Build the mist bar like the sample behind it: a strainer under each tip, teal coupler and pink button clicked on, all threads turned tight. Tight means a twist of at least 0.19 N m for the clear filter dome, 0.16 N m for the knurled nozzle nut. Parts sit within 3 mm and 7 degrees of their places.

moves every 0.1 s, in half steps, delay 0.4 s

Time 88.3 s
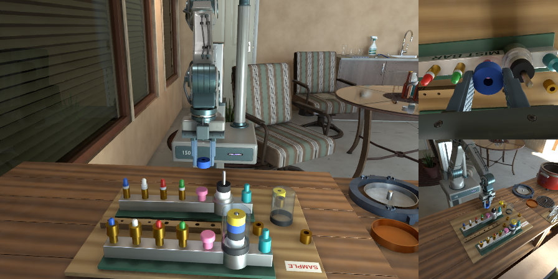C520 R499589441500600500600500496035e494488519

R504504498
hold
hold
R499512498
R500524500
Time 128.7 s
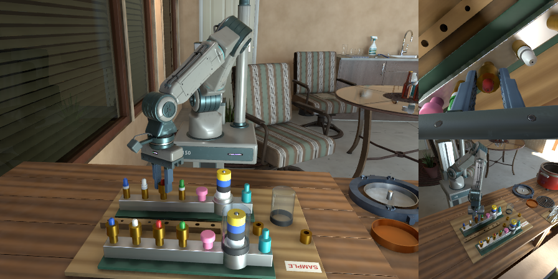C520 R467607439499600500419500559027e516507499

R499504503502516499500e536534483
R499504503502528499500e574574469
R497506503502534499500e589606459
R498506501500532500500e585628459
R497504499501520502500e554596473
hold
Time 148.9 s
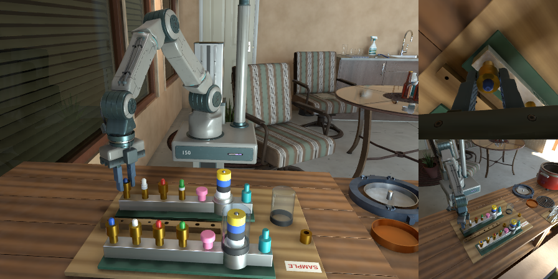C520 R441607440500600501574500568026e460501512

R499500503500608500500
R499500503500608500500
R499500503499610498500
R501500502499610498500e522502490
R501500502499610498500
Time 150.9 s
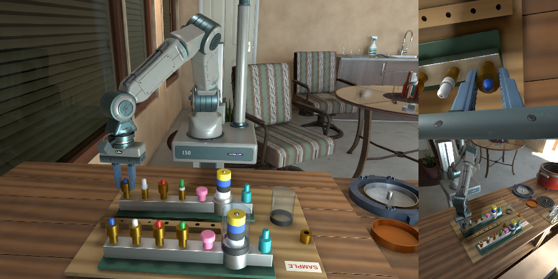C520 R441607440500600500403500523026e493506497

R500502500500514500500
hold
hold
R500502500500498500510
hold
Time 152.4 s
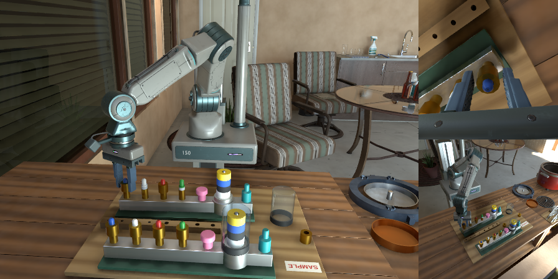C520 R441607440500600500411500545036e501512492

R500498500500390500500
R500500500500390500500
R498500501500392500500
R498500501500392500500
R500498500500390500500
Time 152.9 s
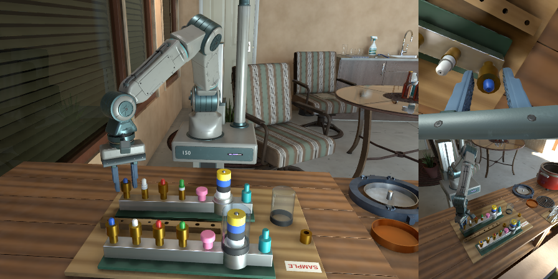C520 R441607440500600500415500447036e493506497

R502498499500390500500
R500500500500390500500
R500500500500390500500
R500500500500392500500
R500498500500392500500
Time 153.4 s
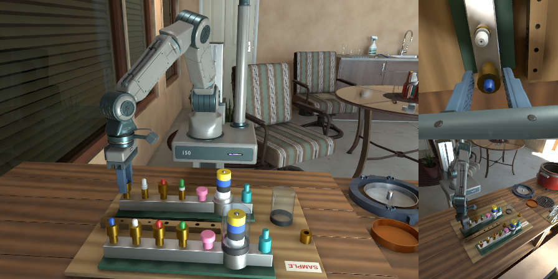C520 R441607440500600500501500400036e484503501

R500500500501390502500
R500500500501390502500
R502500499500392500500
R500500500500392500500
R501500502500390500500
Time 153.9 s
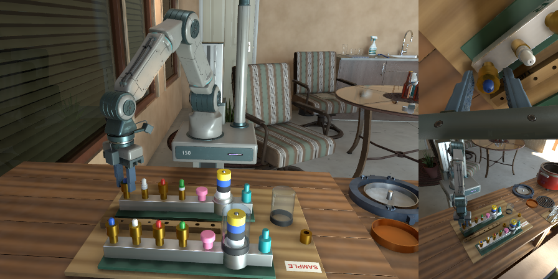C520 R441607440500600500586500449036e476501505

R501500502500390500500
R500500500500390500500e477500508
R500500500501392502500
R502500499501392502500
R500500500500390500500
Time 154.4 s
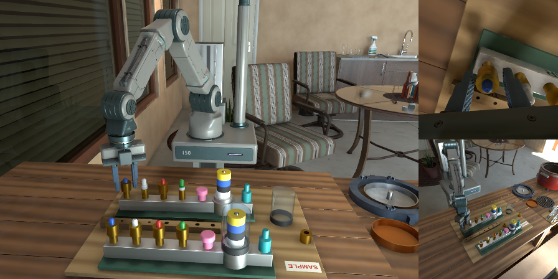C520 R441607440500600500588500548036e468500509

R500500500500390500500
R500500500500390500500
R500500500500390500500
R498500501500392500500
R500500500501392502500
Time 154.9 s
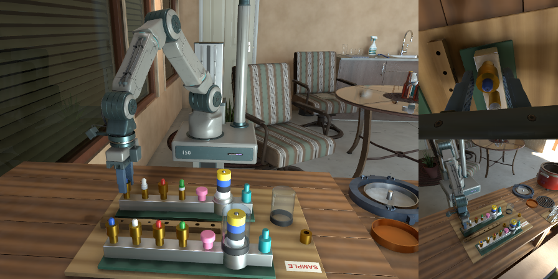C520 R441607440500600500504500600036e461500511

R500500500501390502500
R500500500500400500500
R500500500500424500500e455520516
R500500500500450500500e452524515
R498500501500478500500
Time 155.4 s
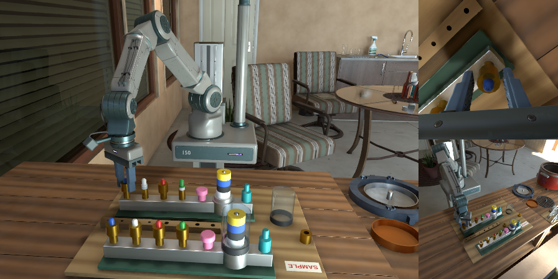C520 R441607440499600500411499546036e451503515

R500500500500494500500
hold
R500500500500500500481
hold
hold
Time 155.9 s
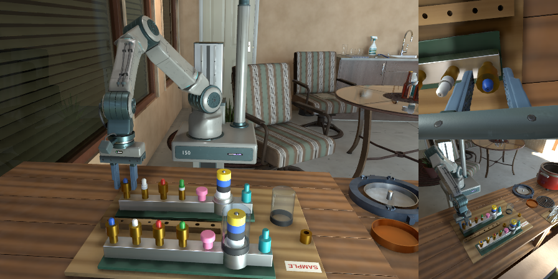C520 R441607440500600500400500508036e443507518

hold
R502500499500514500500e495504502
R502500499499542498500e492504502
R502500499499570498500
R502500499499592498500
R502500499499604498500
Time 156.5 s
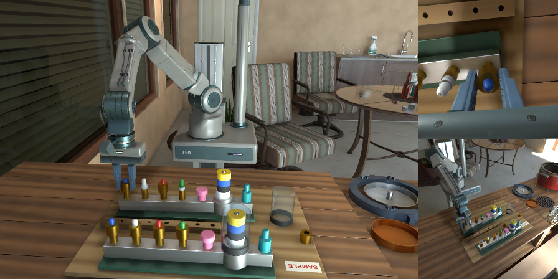C520 R441607440500600500400500507027e443507518

R502500499499608498500
R502500499499610498500
R500500500497610499500
R500500500497608499500
R500500500499608498500
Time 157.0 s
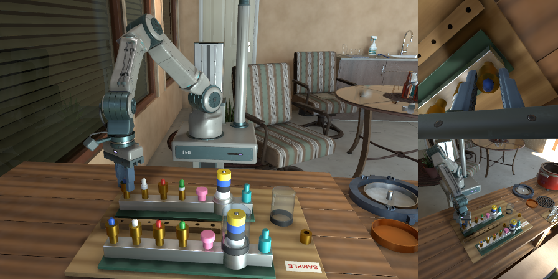C520 R441607440500600500427500568027e446505517

R500500500500610500500
R500500500498610501500
R501500502498608501500
R501500502500608500500
R501500502500608500500
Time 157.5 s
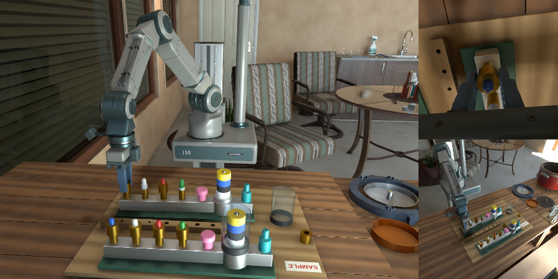C520 R441607440500600500520500598027e455502513

R501500502498608501500
R501500502497610499500
R501500502499610498500
R501500502500608500500
R501500502499608498500
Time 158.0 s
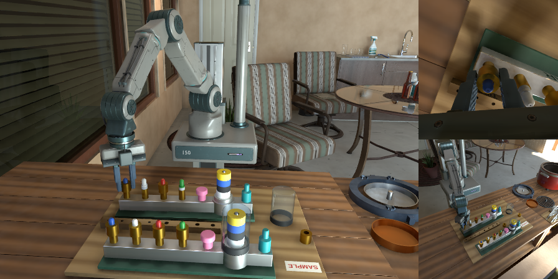C520 R441607440500600501594500534027e464500510

R501500502499608498500
R501500502499608498500
R501500502499610498500
R501500502499610498500
R501500502499608498500
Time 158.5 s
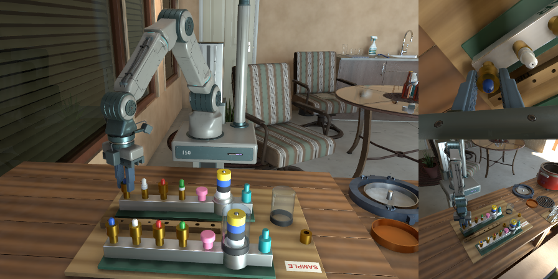C520 R441607440500600500578500437027e472500507

R501500502499610498500
R501500502499612498500
R499500503500612500500
R499500503500610500500e524508491
R501502502500612500500
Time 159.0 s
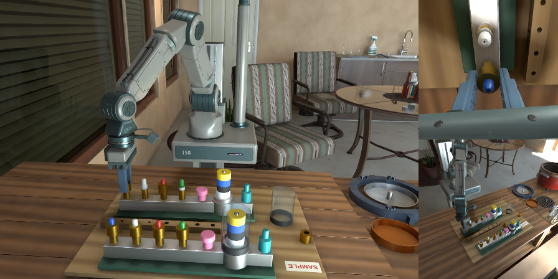C520 R441607440500600500488500401027e480501503

R501502502500612500500
R500502500500612500500e540516482
R500502500500612500500
R500502500500610500500
R502502499500602500500
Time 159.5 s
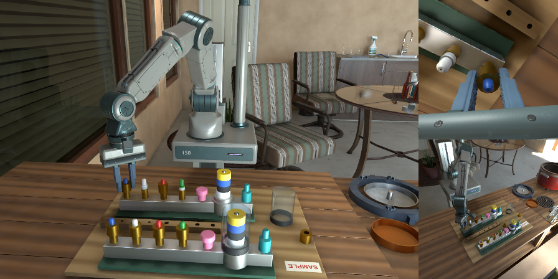C520 R441607440500600500409500458027e488504500

R500502500500580500500e534524482
R502500499500552500500e532524483
R500500500500526500500
hold
hold
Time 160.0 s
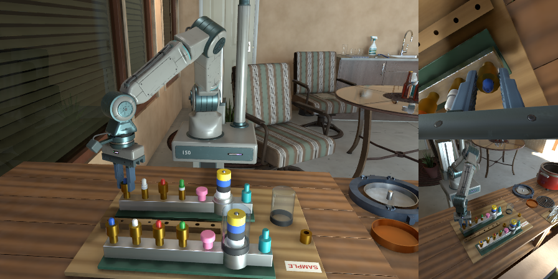C520 R441607440500600500416500553027e497508495

R501502502501514497500e528530480
R501504502501526497500e556562463
R499504503500530500500e568586456
R500504500501526502500e563600456
R500502500501516502500e539572471
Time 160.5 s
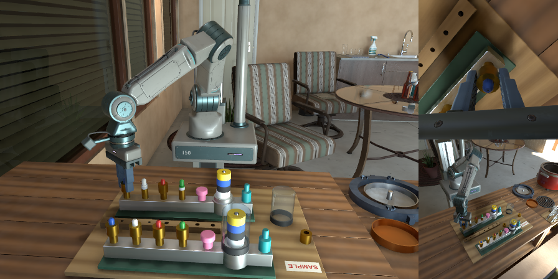C520 R441607440499600500430500571027e501511493

hold
hold
R500502500500502500512
hold
hold
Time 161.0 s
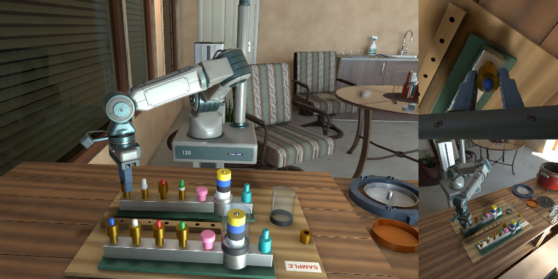C520 R441607440500600500446500584026e515531483

hold
R500496500
R502472499500496500500
R507446497500488500500
R525438488498462501500
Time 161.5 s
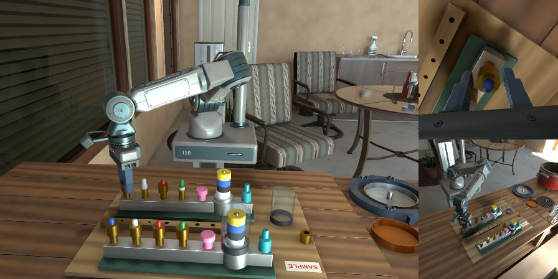C520 R441607440500600500447500585038e515531483

R544446480495432502500e524462529
R558474473495412504500
R564500471495402504500
R565512468494398507500
R565514468494396507500e525480521
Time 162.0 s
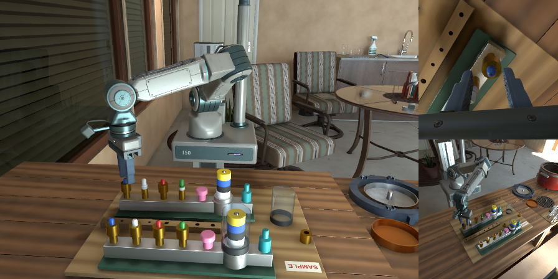C520 R443598439500600499436500577038e516525486

R566516467495396509500e524486520
R566518467496398511500e520486519
R565516468497398512500e515484519
R565516468495398513500e512486517
R565518468497398512500e511488515
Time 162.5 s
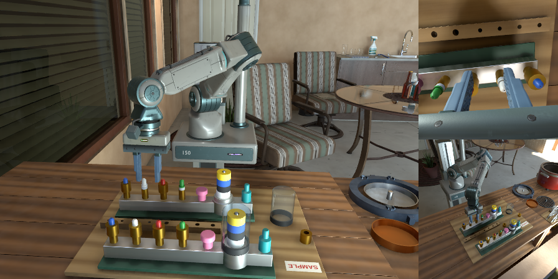C520 R460597431498600493400498497038e523518493

R566516467498398514500e509492511
R566516467497396517500
R565518468498396519500
R565516468498398521500
R565516468498398521500
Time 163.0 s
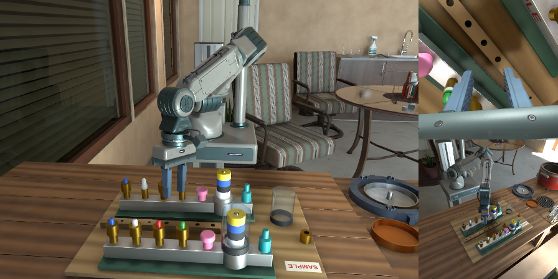C520 R480602421496599487455486412038e528514498

R567516469499398522500e508506498
R565516468500402524500
R561520470499408522500
R554522473500418520500
R536526483500444515500
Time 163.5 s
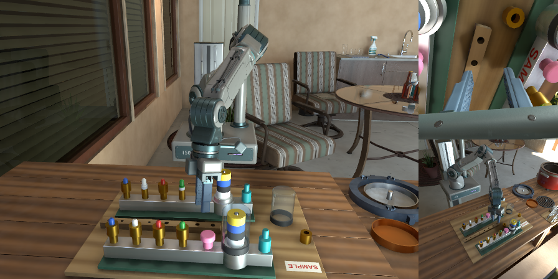C520 R496607413494598481541485410038e529513499

R521528493500470509500
R509518496499488503500
hold
hold
hold
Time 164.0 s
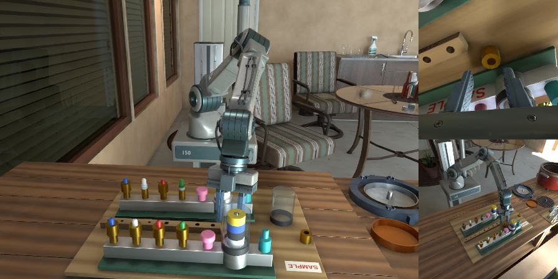C520 R511612406492597476594499465038e530517498

R498518501
R498536501
R500540500
R500532500
R498518501
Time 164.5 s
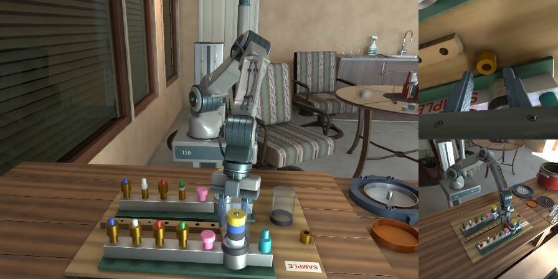C520 R512615405492596475595500470038e530517497

hold
R500500500
R500500500500500500485
hold
hold
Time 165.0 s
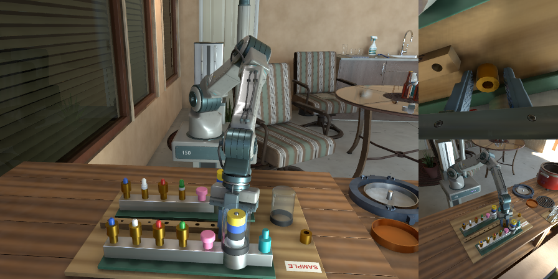C520 R512623405492597475595500470038e530521494

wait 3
R491472504
R481446511500498500500e493468519
R458436524500494500500e481452526
R439444535500492500500
R425452543502490499500
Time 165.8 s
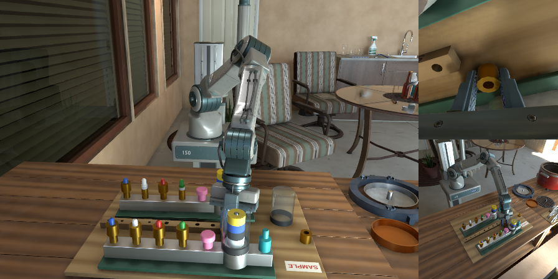C520 R512623405492597475595500470027e530521494

R421460547500490500500
R419464548500490500500
R419464548501490502500
R418462546501490502500
R418462546500488500500
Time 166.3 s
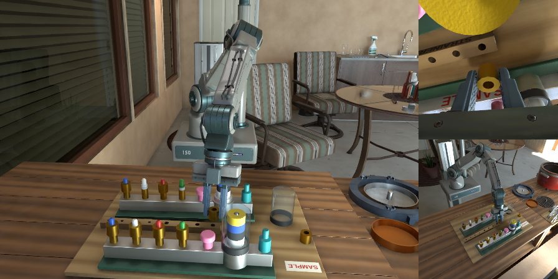C520 R499609412494597475597500476027e523508501

R418462546502488499500
R418466546502490499500e458472528
R418478546500490500500
R422492547500490500500
R437502535501492502500
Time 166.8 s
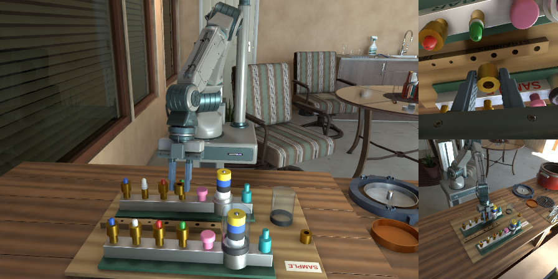C520 R477599425496596474599500486027e508496510

R458510524
R481508511500498500500
hold
hold
hold
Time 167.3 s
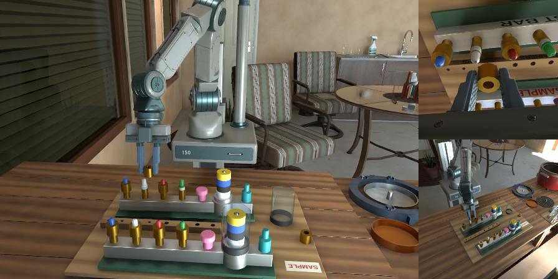C520 R457594437499597474600500495027e497490516

R500512500
R498524501
R498534501
R500538500
R500536500
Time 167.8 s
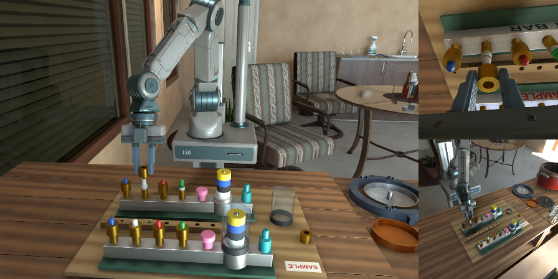C520 R454595439499597474600500496027e495490516

R500526500
R500512500
R500504500
hold
hold
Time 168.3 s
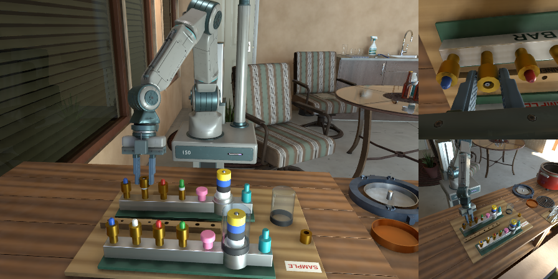C520 R454604439499597474600500496027e493493512

R500502500500500500510
R500502500500500500509
hold
hold
R501500502504494500500
R501500502513486500500
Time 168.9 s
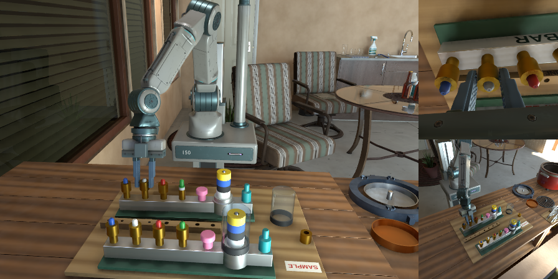C520 R454605439499597474600500496029e493493511

R500500500521480502500
R500500500525478502500
R501502502525476502500
R501502502523476503500
R501500502517466503500
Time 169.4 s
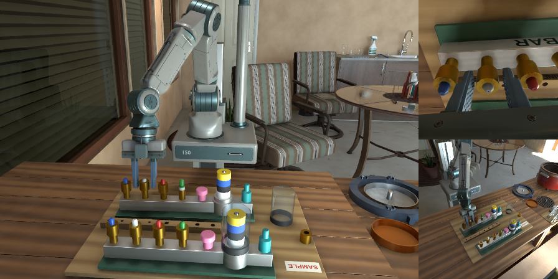C520 R454606439500598481600500503036e493495508

R500500500508448503500e498506495
R498498501501426502500
R501500502500406500500
R500500500500394500500
R500500500498392501500
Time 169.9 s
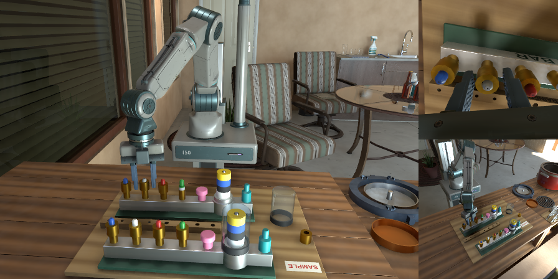C520 R454606439501600499597500526036e494500503

R500498500498392501500
R500498500501390502500e476496509
R500500500501390502500
R502502499500392500500
R500500500500392500500
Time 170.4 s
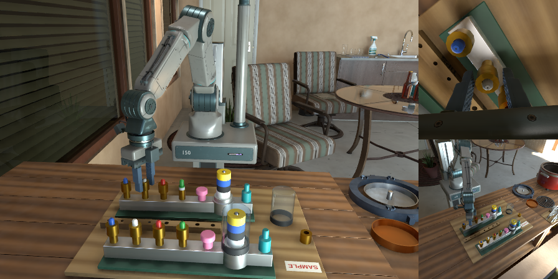C520 R454606439500600500534500594036e485498506

R500500500500390500500
R500500500500402500500
R498500501500424500500e466500511
R500500500500440500500e456502514
R501500502500444500500e430508519
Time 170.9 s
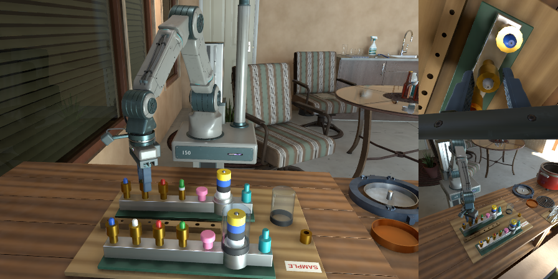C520 R454606439500600500445500584036e479497508

R501502502500446500500e400520526
R498502501500446500500e384536529
R498498496500460500500e409536522
R500496496498482501500
R504498498
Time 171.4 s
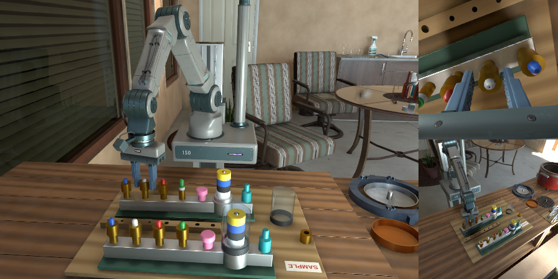C520 R455606440500600500404500526036e466498512

R503498501500500500481
hold
hold
R502500499
hold
